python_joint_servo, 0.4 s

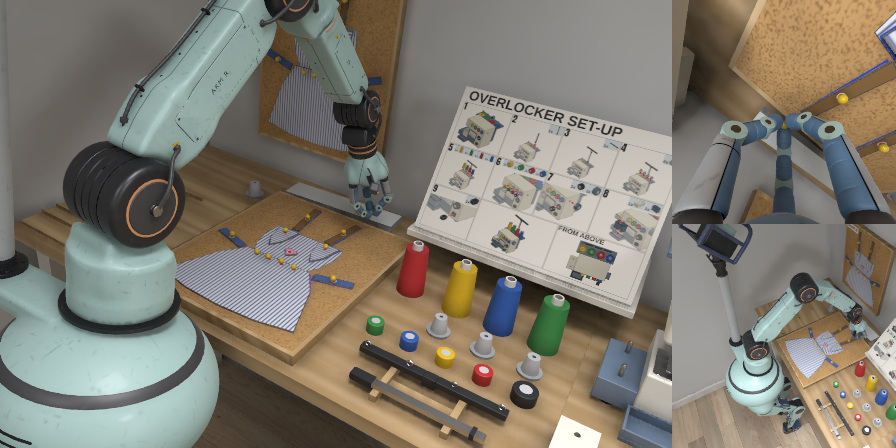R joints 8 33 99 -11 25 -97, 553 -105 54, 24 -14 -96, -14 97 -17, 6, tips 0 -10 146, 9 5 147, -10 6 146. Torso joints 262. Base. Camera -525 -574 668, 78 40 -49, 50 -86 9
arm.servo_j([0.137, 0.582, 1.722, -0.198, 0.441, -1.699])
arm.gripper.move(0.006)
arm.move_thumb(0.000, -0.010, 0.146)
arm.move_index(0.009, 0.005, 0.147)
arm.move_middle(-0.010, 0.006, 0.146)
torso.move(0.262)
base.move(0.000, 0.000, 0.000)

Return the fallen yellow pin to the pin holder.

arm.servo_j([0.098, 0.560, 1.799, -0.542, 0.298, -1.597])
arm.gripper.move(0.000)
arm.move_thumb(0.000, -0.004, 0.143)
arm.move_index(0.000, 0.000, 0.142)
arm.move_middle(-0.002, 0.001, 0.142)
